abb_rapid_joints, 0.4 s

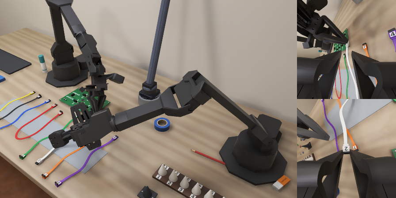R joints 73 7 117 -34 30 -58, 247 -62 81, 41 38 -83, -28 -81 -51, 13. L joints 46 47 62 63 84 0, 303 -36 97, -67 -58 -46, 13 53 -84, 20. Camera 746 527 691, -65 -47 -59, -58 82 0
T_ROB_R: MoveAbsJ [72.7,7.3,116.8,-34.2,30.0,-57.9], vmax, fine, tool0;
T_ROB_R: g_MoveTo 13.0;
T_ROB_L: MoveAbsJ [45.7,46.8,62.2,62.6,84.3,-0.3], vmax, fine, tool0;
T_ROB_L: g_MoveTo 20.4;

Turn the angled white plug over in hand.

T_ROB_R: MoveAbsJ [72.2,7.3,116.7,-34.8,29.0,-57.0], vmax, fine, tool0;
T_ROB_R: g_MoveTo 3.0;
T_ROB_L: MoveAbsJ [46.1,47.2,62.3,62.5,83.8,0.1], vmax, fine, tool0;
T_ROB_L: g_MoveTo 20.5;
